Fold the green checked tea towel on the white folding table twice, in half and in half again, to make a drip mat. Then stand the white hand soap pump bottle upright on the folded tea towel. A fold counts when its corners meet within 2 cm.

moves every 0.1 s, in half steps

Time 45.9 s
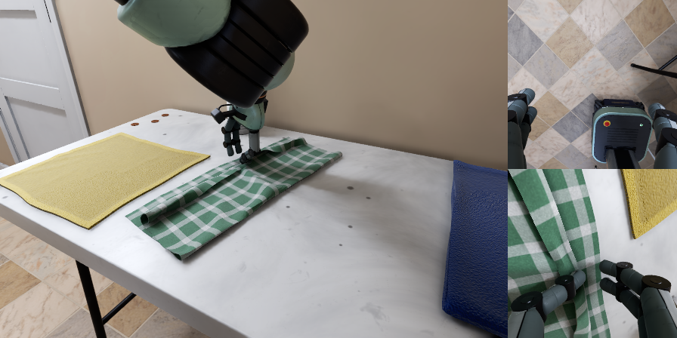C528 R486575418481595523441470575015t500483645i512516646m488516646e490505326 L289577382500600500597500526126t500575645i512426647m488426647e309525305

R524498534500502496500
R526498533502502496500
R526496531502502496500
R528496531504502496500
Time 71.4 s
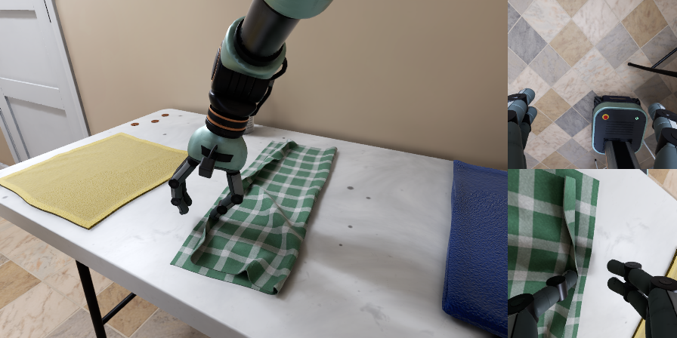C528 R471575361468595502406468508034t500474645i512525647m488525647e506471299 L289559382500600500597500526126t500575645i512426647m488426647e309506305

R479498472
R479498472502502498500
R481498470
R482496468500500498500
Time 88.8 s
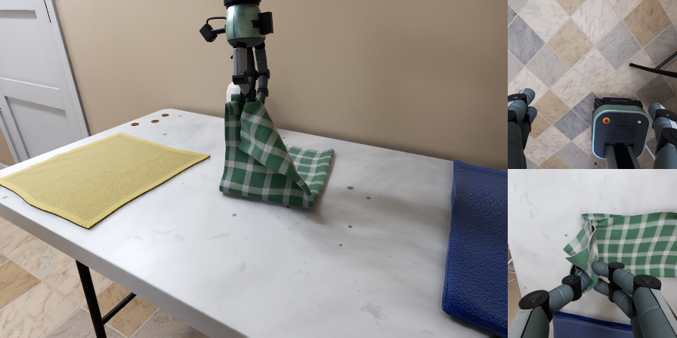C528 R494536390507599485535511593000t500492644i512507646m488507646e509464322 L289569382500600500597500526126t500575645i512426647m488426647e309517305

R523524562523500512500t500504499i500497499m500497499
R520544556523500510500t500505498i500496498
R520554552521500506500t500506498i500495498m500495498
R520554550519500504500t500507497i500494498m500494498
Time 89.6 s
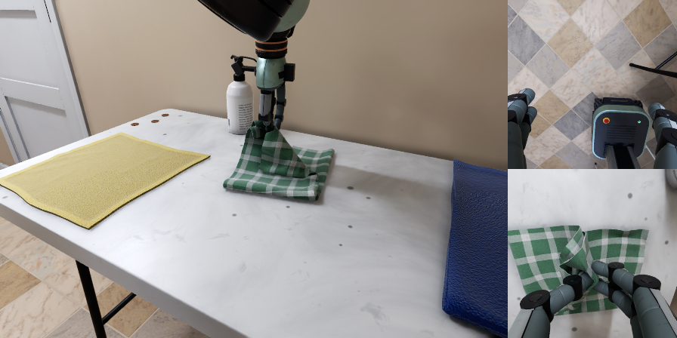C528 R503559415501599512534489593000t500493644i512507646m488507646e494491328 L289569382500600500597500526126t500575645i512426647m488426647e309517305

R518554550515500492500t500508497
R518554550515502492500
R515544541513502491500
R512538535511500491500
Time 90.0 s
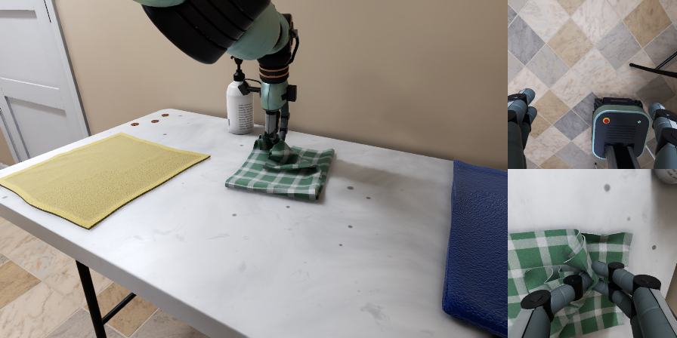C528 R507571425506598521534479592000t500493644i512507646m488507646e483496337 L289569382500600500597500526126t500575645i512426647m488426647e309517305

R509528527509500491500
R508522521507500491500t500507497i500494498m500494498
R505512511t500506498m500495498
Rt500502499i500497499m500497499
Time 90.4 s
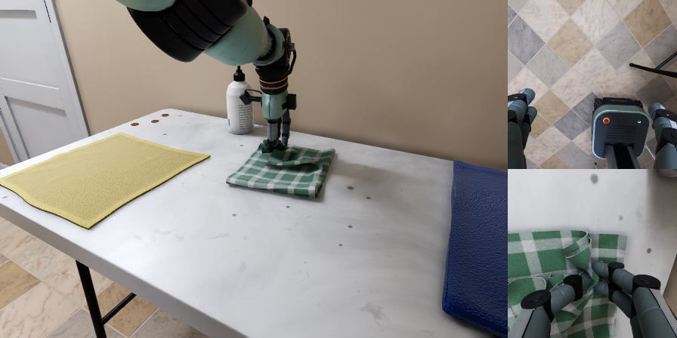C528 R509575430510597524533474591000t500493644i512507646m488507646e478497343 L289569382500600500597500526126t500575645i512426647m488426647e309517305

hold
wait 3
R498496498
hold
hold
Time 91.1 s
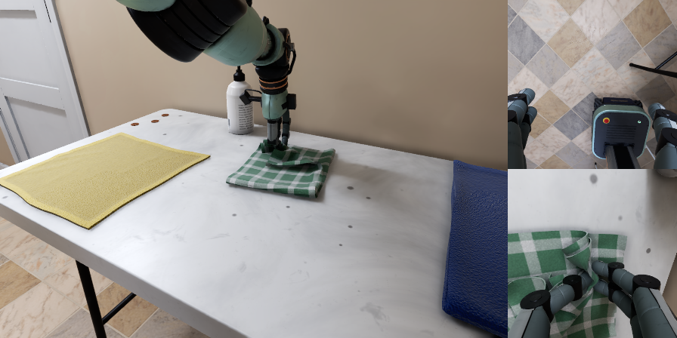C528 R509575430511596524533474591000t500492644i512507646m488507646e478497343 L289569382500600500597500526126t500575645i512426647m488426647e309517305

R498494498502500500500t500502499m500498499
R498494502504500498500t500499500i500501500m500501500
R500494502506500497500t500495501i500505500m500505500
R500494502504500498500t500494501i500506500m500506500
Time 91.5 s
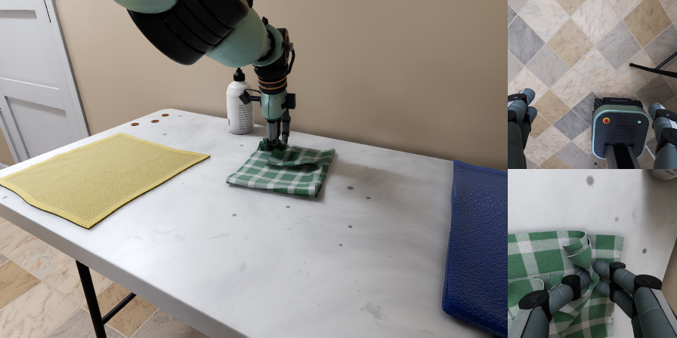C528 R509575431512596527532471590003t500489645i512510646m488510646e478498342 L289569382500600500597500526126t500575645i512426647m488426647e309517305

R502494502502502498500t500491501i500508500m500508500
R500490504t500495500i500505500m500505500
R500476502t500494500i500506500m500506500
R500462502
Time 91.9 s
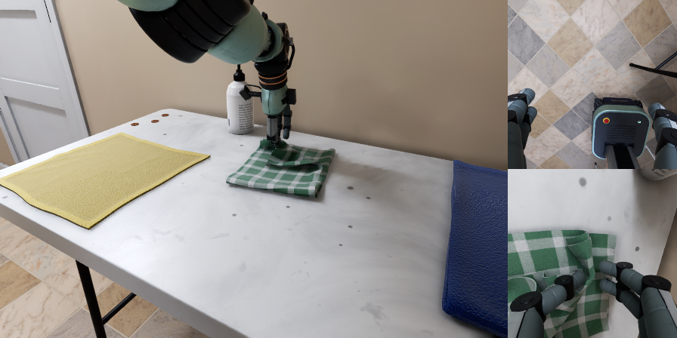C528 R509571432513595527533470590018t500482645i512517646m488517646e479497342 L289569382500600500597500526126t500575645i512426647m488426647e309517305

R498458498500504500500t500495500i500505500m500505500
R495460490496510500500t500496500i500504500m500504500
R489470477494526503500
R482482464494542505500t500498500i500502500m500502500
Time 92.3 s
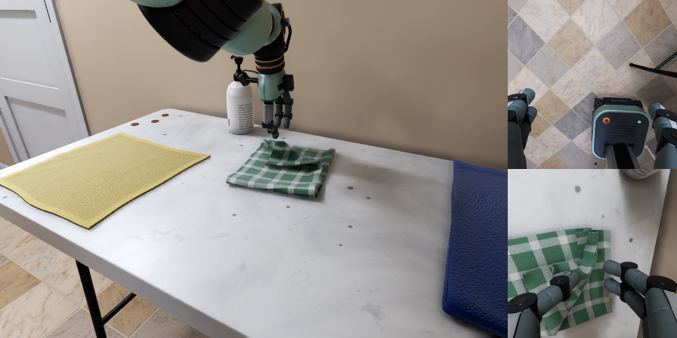C528 R508565429515596523546473585026t500478645i512521646m488521646e482496339 L289569382500600500597500526126t500575645i512426647m488426647e309517305

R477492456496548502500
R477496454500552500500
R477500454502554498500
R477500454504554496500t500499500i500501500m500501500
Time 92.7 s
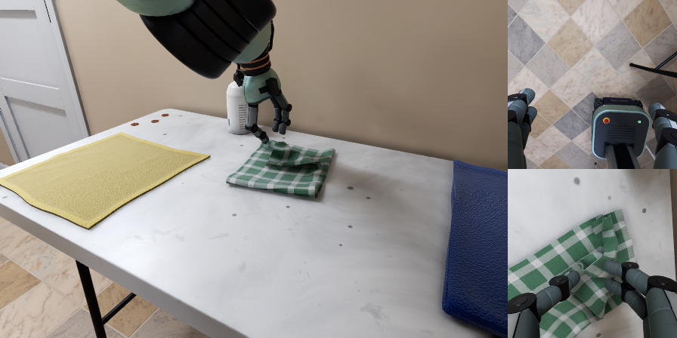C528 R503564419523596515575473561028t500477645i512522646m488522646e485499332 L289569382500600500597500526126t500575645i512426647m488426647e309517305

R477500458507548493500
R482498466507538493500
R488498479504522498500
R495498490502508500500
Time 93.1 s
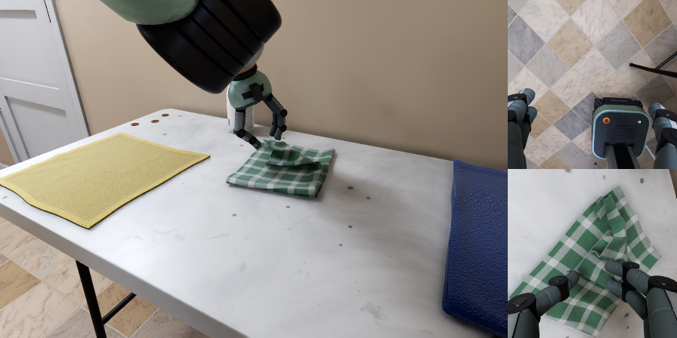C528 R500565413530595513585468541029t500476645i512523646m488522646e485501327 L289569382500600500597500526126t500575645i512426647m488426647e309517305

hold
hold
R500516498
R500534498
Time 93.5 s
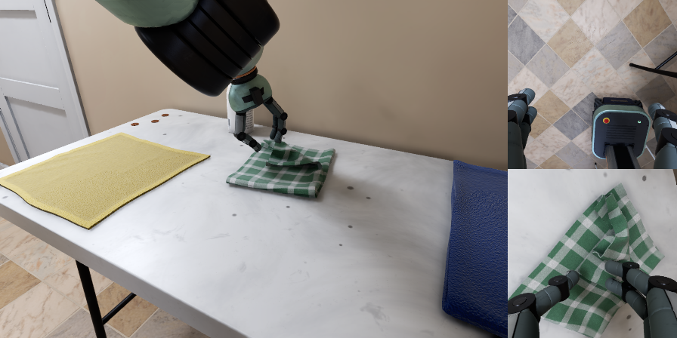C528 R500568413530595513586468541029t500476645i512523646m488523646e485502326 L289569382500600500597500526126t500575645i512426647m488426647e309517305

R502540498
R510534501
R521520506502500500500
R531506509502502498500
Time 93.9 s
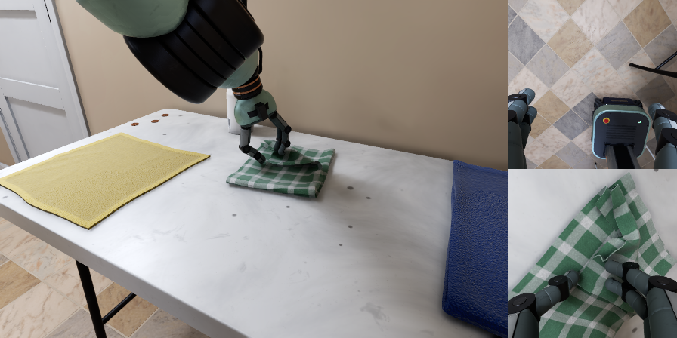C528 R504574414530595513586468540029t500476645i512523646m488523646e482504328 L289569382500600500597500526126t500575645i512426647m488426647e309517305

R537498510
R537496510502500498500
R537496510
R535496510504500498500
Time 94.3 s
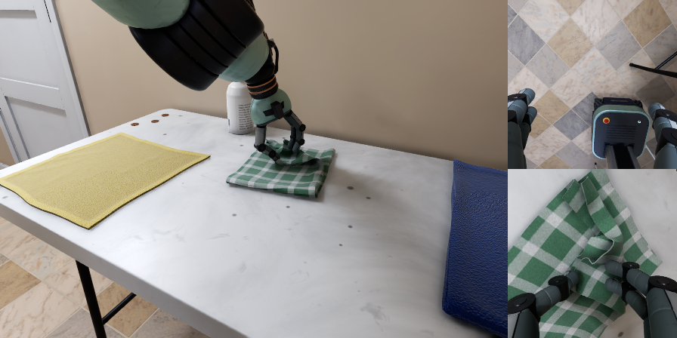C528 R512574417531594514585466540029t500476645i512523646m488523646e482502332 L289569382500600500597500526126t500575645i512426647m488426647e309517305

R537496510
R535496510504500498500
R533496510
R529496509504500498500
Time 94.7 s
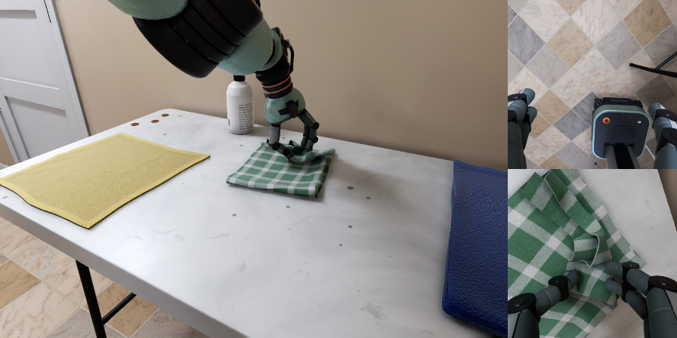C528 R520574420532593516585464539030t500476645i512523646m488523646e482500335 L289569382500600500597500526126t500575645i512426647m488426647e309517305

R517496504
hold
R500496496
hold
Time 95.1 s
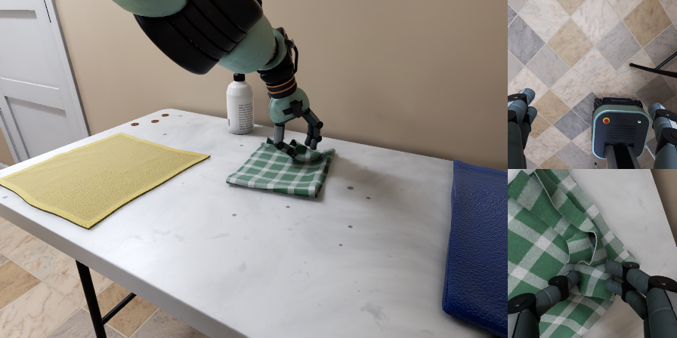C528 R522574420533593517585463538030t500476645i512523646m488523646e482499336 L289569382500600500597500526126t500575645i512426647m488426647e309517305

hold
hold
R512496503
R525496507504498500500
R531496511506498497500
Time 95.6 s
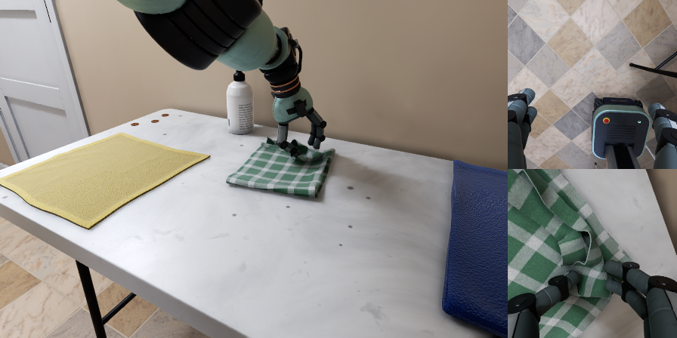C528 R524574421533593518585463539030t500476645i512523646m488523646e482498338 L289569382500600500597500526126t500575645i512426647m488426647e309517305

R533498510
R533496510506498495500
R531496509508498495500
R531496509510498495500
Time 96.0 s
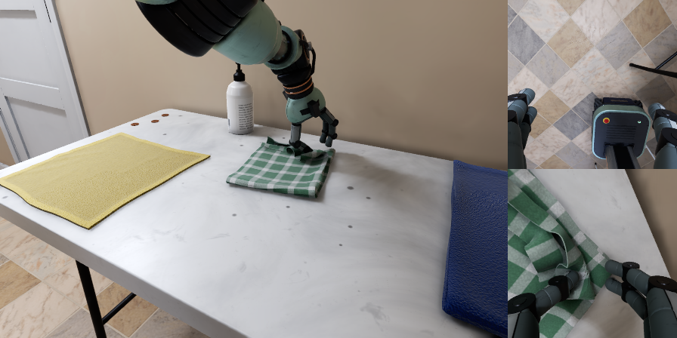C528 R532574424535591522583459538030t500476645i512523646m488523646e481495342 L289569382500600500597500526126t500575645i512426647m488426647e309517305

R531496509510498495500
R531494507510498495500
R529494507509498493500
R529494507511498491500
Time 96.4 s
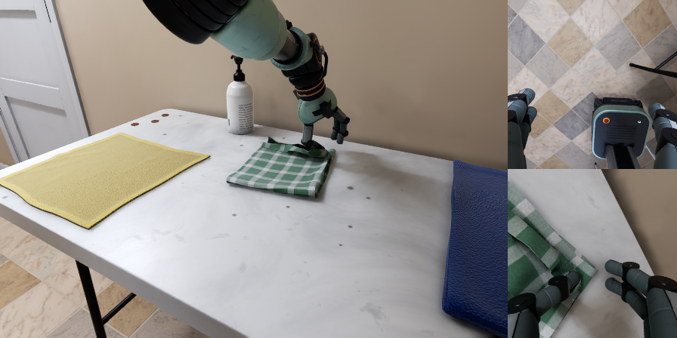C528 R539574427538588528581453536030t500476645i512523646m488523646e480492345 L289569382500600500597500526126t500575645i512426647m488426647e309517305

R527496507511496491500
R527492505511496491500
R523486504507498493500e494478521
R512470499494502503500e497468526
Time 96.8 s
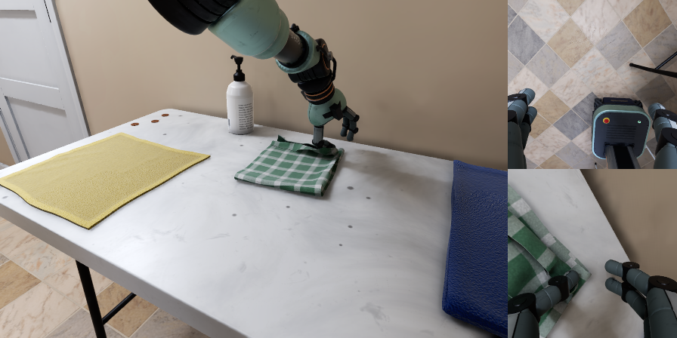C528 R545572429542583535577446534030t500476645i512523646m488523646e480489348 L289569382500600500597500526126t500575645i512426647m488426647e309517305

R498452496485506512500e501462528
R493450493483506512500
R493458491485502510500
R495476490
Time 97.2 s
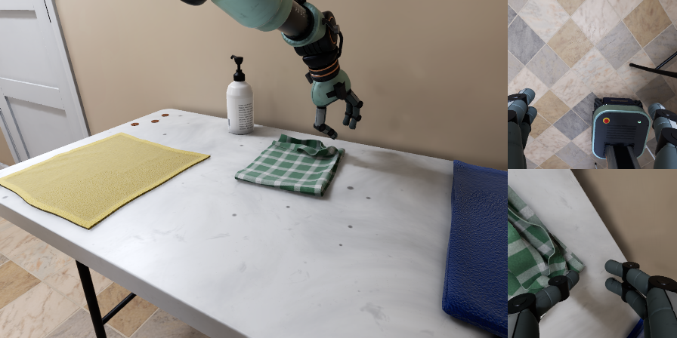C528 R545564428536590525582457538030t500476645i512523646m488523646e480482353 L289569382500600500597500526126t500575645i512426647m488426647e309517305

R497488494
hold
R498496496500502500500
hold
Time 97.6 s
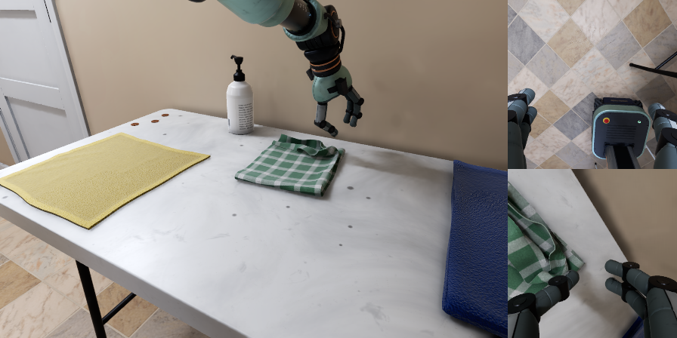C528 R545563427536590523582457538030t500476645i512523646m488523646e481482353 L289569382500600500597500526126t500575645i512426647m488426647e309517305

hold
hold
hold
hold
R495496494
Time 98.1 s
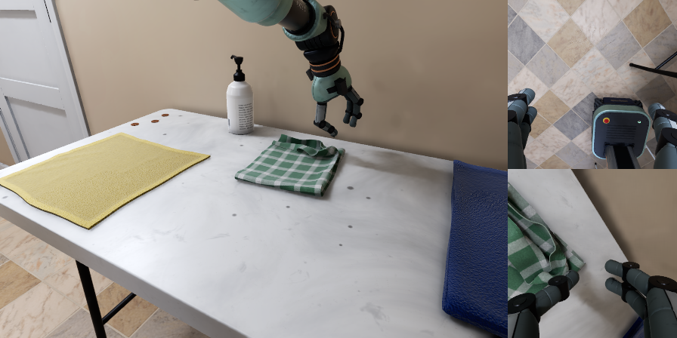C528 R545563428536590523582458538030t500476645i512523646m488523646e480482353 L289569382500600500597500526126t500575645i512426647m488426647e309517305

hold
hold
hold
R481498488494494503500
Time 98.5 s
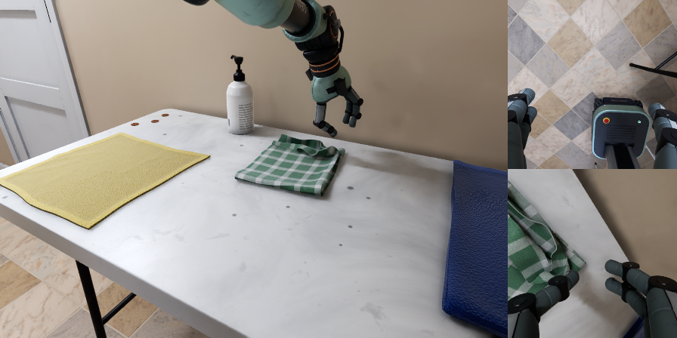C528 R544563427536591523582458538030t500476645i512523646m488523646e481483352 L289569382500600500597500526126t500575645i512426647m488426647e309517305

R461504478489488505500
R444510468485480508500
R434514465483476510500
R440524468487478507500
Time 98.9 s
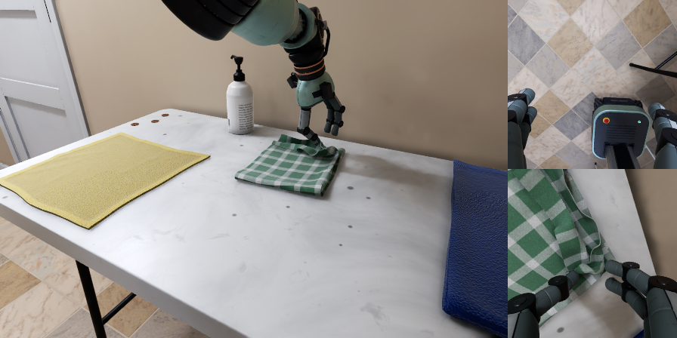C528 R532567421528595517577468554030t500476645i512523646m488523646e485491341 L289569382500600500597500526126t500575645i512426647m488426647e309517305

R460532480492486505500
R479534494500492502500
R499528508508496497500
R512516519513498495500
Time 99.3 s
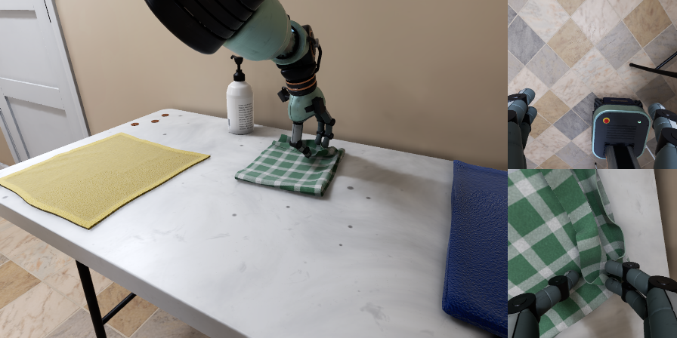C528 R529574421527594520574466558030t500476645i512523646m488523646e483494339 L289569382500600500597500526126t500575645i512426647m488426647e309517305

R517504524515498494500
R519494524515498492500
R522494522513498491500
R526494519513498491500
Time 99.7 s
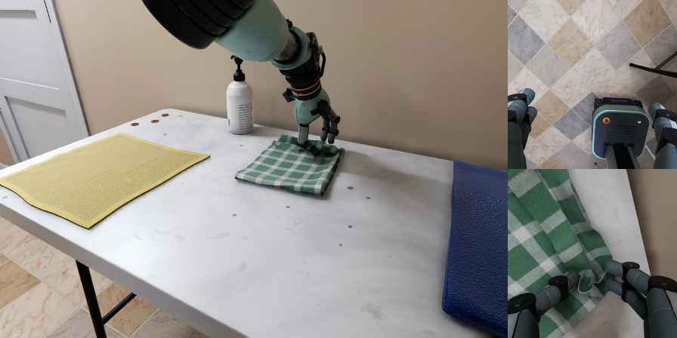C528 R534574427532590530571456555030t500476645i512523646m488523646e481494343 L289569382500600500597500526126t500575645i512426647m488426647e309517305

R528494517513500491500
R528494513513500491500
R529494509513498491500
R530494501513498489500
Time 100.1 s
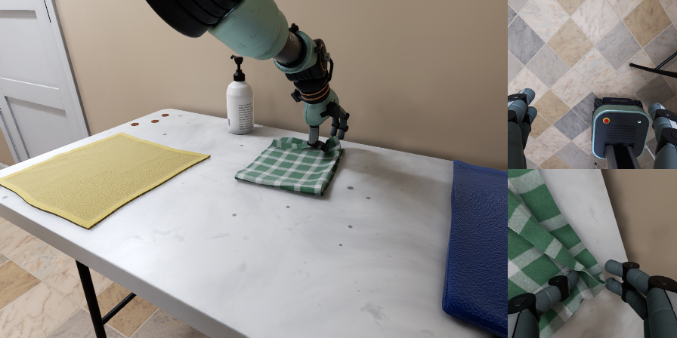C528 R541573431537584539567446551030t500476645i512523646m488523646e480491347 L289569382500600500597500526126t500575645i512426647m488426647e309517305

R530494497511500489500
R528494495511500489500
R524494495511500491500
R515496494
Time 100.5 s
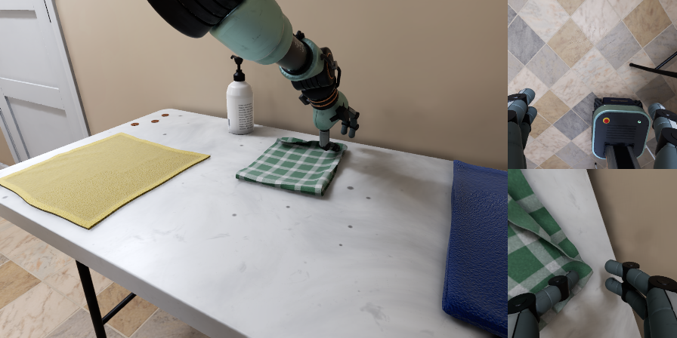C528 R547573430543578545563438547030t500476645i512523646m488523646e480491346 L289569382500600500597500526126t500575645i512426647m488426647e309517305

R504494498502500498500
hold
hold
hold
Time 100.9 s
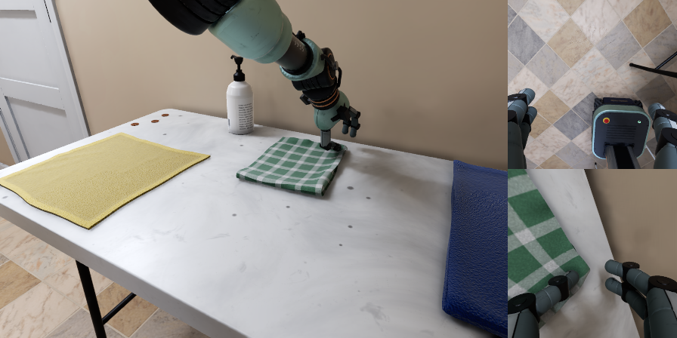C528 R548573430544578545563438547030t500476645i512523646m488523646e480490347 L289569382500600500597500526126t500575645i512426647m488426647e309517305

hold
hold
R497478490491502507500t500499500i500501500m500501500
R496458482481504514500t500498500i500503500m500503500
R489446477477500515500
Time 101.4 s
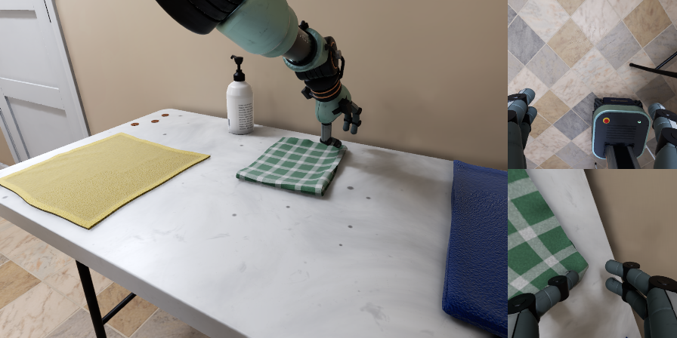C528 R547569429540583539566444550031t500475645i512523646m488523646e483490345 L289569382500600500597500526126t500575645i512426647m488426647e309517305

R476450479477494511500t500496500i500504500m500505500
R458468484482482498500i500503500
R445490492486470483500t500496500i500504500m500504500
R437508497495462476500t500496500i500504500m500503500
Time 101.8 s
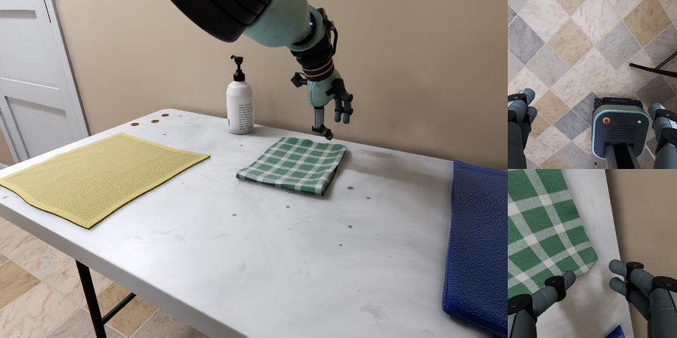C528 R539563426538587531558451566039t500471645i512528646m488528646e488492336 L289569382500600500597500526126t500575645i512426647m488426647e309517305

R432510501501458474500t500496500i500504500m500504500
R432510501505458471500t500496500i500504500m500504500
R434506501507458473500t500496500i500504500m500504500
R436502503505460475500t500496500i500505500m500505500
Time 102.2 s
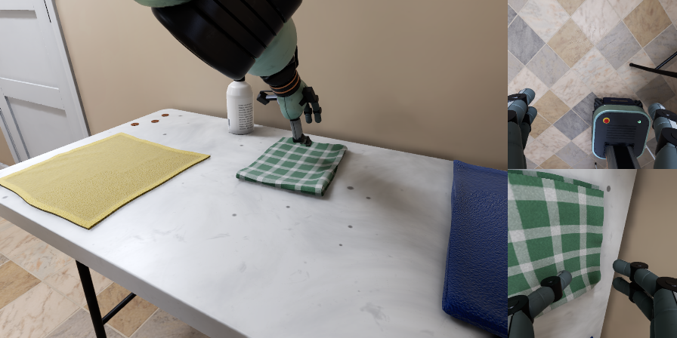C528 R525565427543578546523441577048t500467645i512532646m488532646e490498324 L289569382500600500597500526126t500575645i512426647m488426647e309517305

R444496506503464475500t500496500
R448494506499466476500t500495500i500505500m500505500
R449492508497468476500
R449490508497468476500t500495500i500505500m500505500
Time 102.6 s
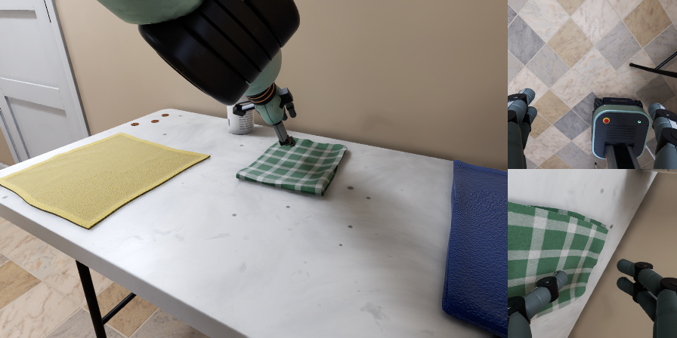C528 R513565429543570557492440579058t500462645i512537646m488537646e488502318 L289569382500600500597500526126t500575645i512426647m488426647e309517305

R451486509497470474500i500504500
R449484510495470474500t500495500i500506500m500506500
R449484512495470474500i500504500m500504500
R451486511495472474500t500494500i500506500m500506500
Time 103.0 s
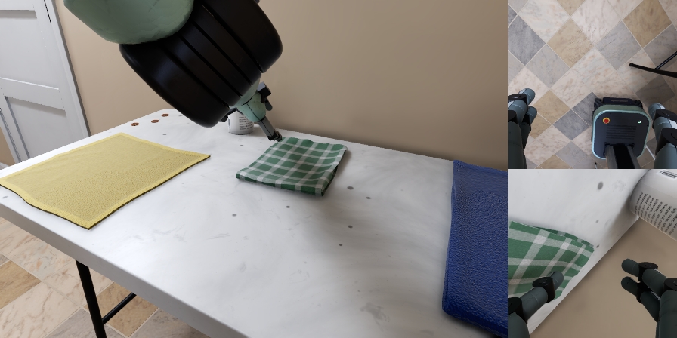C528 R502562432541564565463447576069t500457645i512542646m488543646e484506316 L289569382500600500597500526126t500575645i512426647m488426647e309517305

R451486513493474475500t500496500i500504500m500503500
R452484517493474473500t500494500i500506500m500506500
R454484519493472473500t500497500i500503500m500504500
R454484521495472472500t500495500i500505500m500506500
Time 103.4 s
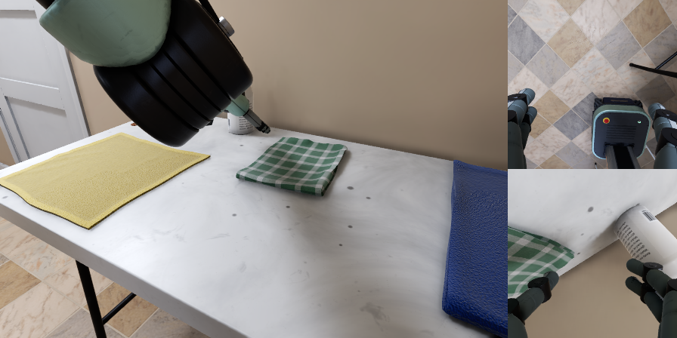C528 R492559436540559570438461568080t500451646i512548647m488548646e479511317 L289569382500600500597500526126t500575645i512426647m488426647e309517305

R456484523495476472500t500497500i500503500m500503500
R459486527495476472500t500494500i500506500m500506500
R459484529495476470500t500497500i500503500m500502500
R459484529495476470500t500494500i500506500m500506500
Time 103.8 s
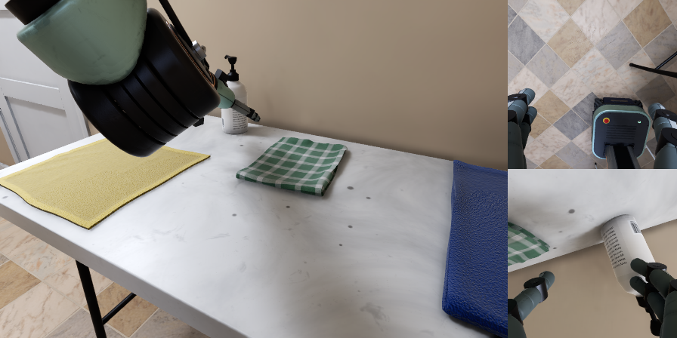C528 R483556442539554575420479556090t500446646i512553647m488553647e471514320 L289569382500600500597500526126t500575645i512426647m488426647e309517305

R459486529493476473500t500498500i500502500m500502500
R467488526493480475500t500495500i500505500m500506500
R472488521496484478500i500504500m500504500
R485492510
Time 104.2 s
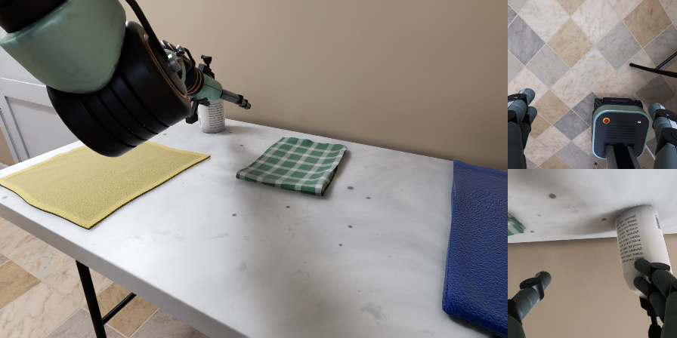C528 R475554449537550578410499543099t500441646i512557647m488558647e464516324 L289569382500600500597500526126t500575645i512426647m488426647e309517305

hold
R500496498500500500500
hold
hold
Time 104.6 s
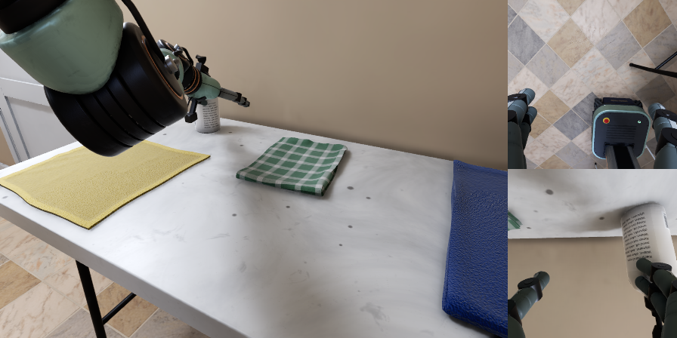C528 R475554449537550578410500543101t500440646i512559647m488559647e464516324 L289569382500600500597500526126t500575645i512426647m488426647e309517305

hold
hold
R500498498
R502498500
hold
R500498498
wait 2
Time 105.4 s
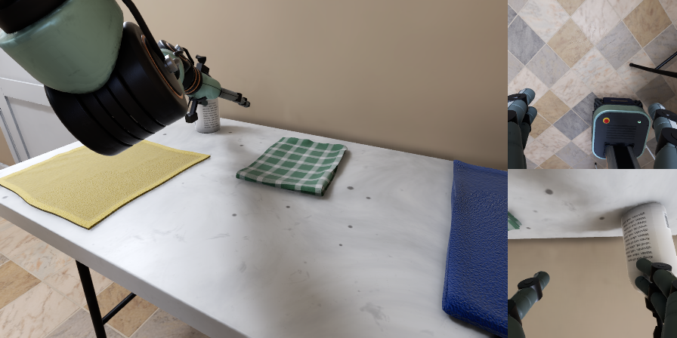C528 R475554449537550578410500543101t500440646i512559647m488559647e464516325 L289569382500600500597500526126t500575645i512426647m488426647e309517305

R479496492500496500500
R457498489500492500500
R443500496502490500500
R434502507500488500500
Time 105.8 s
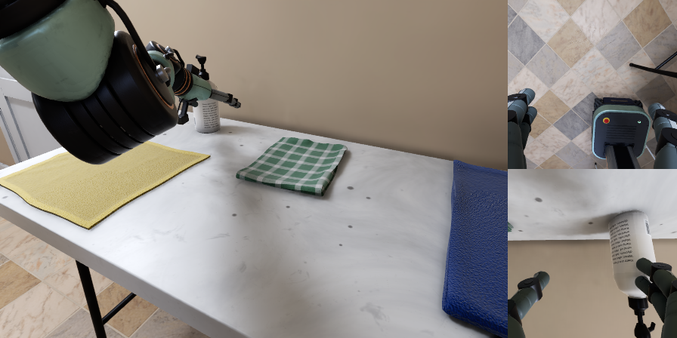C528 R467554448533550580408499538101t500440646i512559647m488559647e461518323 L289569382500600500597500526126t500575645i512426647m488426647e309517305

R434504521500486500500
R441508535502486500500
R471510547500492500500
R494510557500496500500t500501500i500499500m500499500
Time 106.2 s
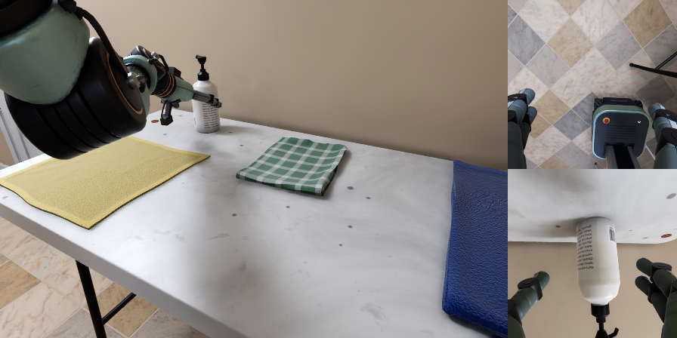C528 R456556456526550583405500530101t500440646i512559647m488559647e452518329 L289569382500600500597500526126t500575645i512426647m488426647e309517305

R508508555500498500500
R513506543t500504500i500496500m500496500
R514502537i500498500m500498500
R511500529t500508501i500495501m500495501
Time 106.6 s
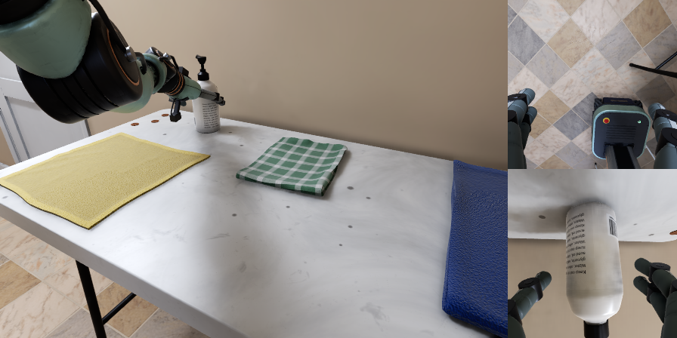C528 R458558467525550583404500529096t500443646i512556647m488556647e449513340 L289569382500600500597500526126t500575645i512426647m488426647e309517305

R509500525t500503500i500496500m500496500
R507500523
R504498514t500498500i500500499m500499500
Rt500506500i500495500m500494500
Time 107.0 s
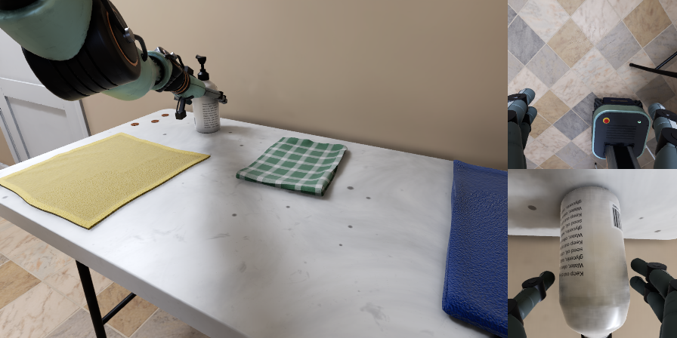C528 R460559472525550583404500529089t500446646i512553647m488553647e447509346 L289569382500600500597500526126t500575645i512426647m488426647e309517305

Rt500499500i500499500m500499500
Rt500506500i500494500m500494500
Rt500500499i500497500m500497500
Rt500503500i500495500m500496500
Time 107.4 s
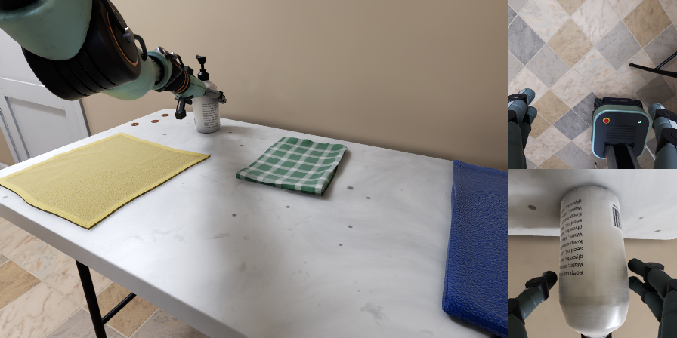C528 R460559472525550583404500529081t500450646i512548647m488548647e447509346 L289569382500600500597500526126t500575645i512426647m488426647e309517305

Rt500502500i500495500m500495500
Rt500503500i500495500
R500496498t500503500i500495500m500495500
Rt500503500i500500499m500495500
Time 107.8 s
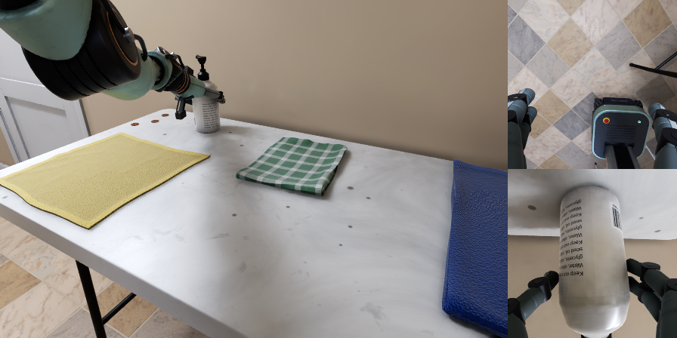C528 R460559472525550583404500529074t500453646i512544647m488544647e447509346 L289569382500600500597500526126t500575645i512426647m488426647e309517305

Rt500503500i500501500m500495500
Rt500503500i500501500m500500499
Rt500504500m500501500
Rt500504500
Rt500501500i500499500m500499500
Rt500506499i500494500m500492499
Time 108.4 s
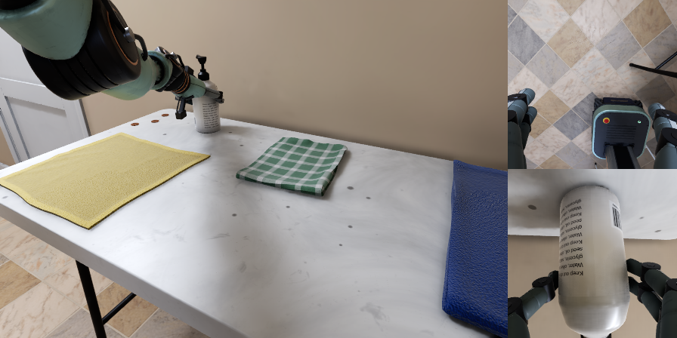C528 R460559472525550583404500529068t500458646i512544647m488542646e447509346 L289569382500600500597500526126t500575645i512426647m488426647e309517305

Rt500513499i500489500m500487499
Rt500517498i500486499m500485499
hold
Rt500518497i500486498m500484498
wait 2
R500478498500502500500i500486499
R502456496500504500500
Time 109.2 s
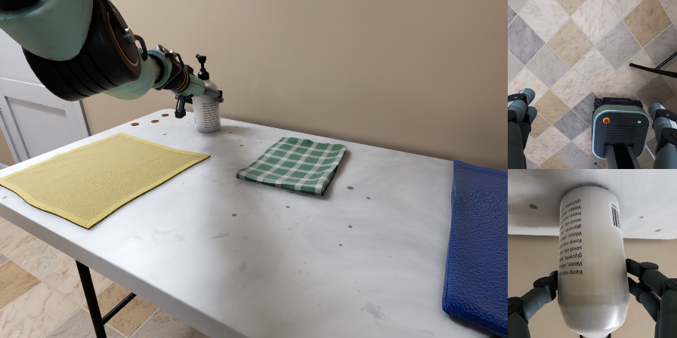C528 R460557472526550582405500530066t500458646i512542647m488541647e447509346 L289569382500600500597500526126t500575645i512426647m488426647e309517305

R509438489502504500500
R521440476502506500500
R541458455500508500500
R560478437500508500500
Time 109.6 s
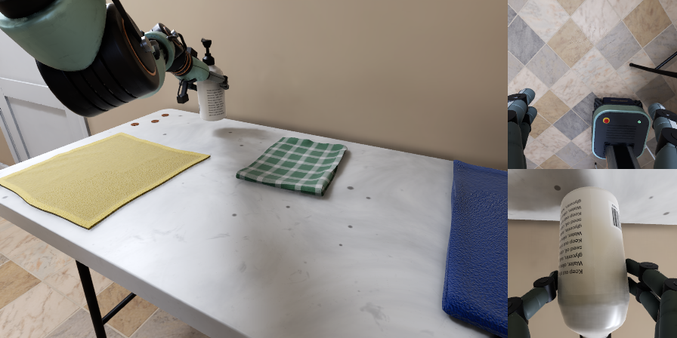C528 R467548465530551581406500535066t500458646i512542647m488541647e454512340 L289569382500600500597500526126t500575645i512426647m488426647e309517305

R572492426500508500500
R573492428502508500500
R574494423502510500500
R570492426502510500500
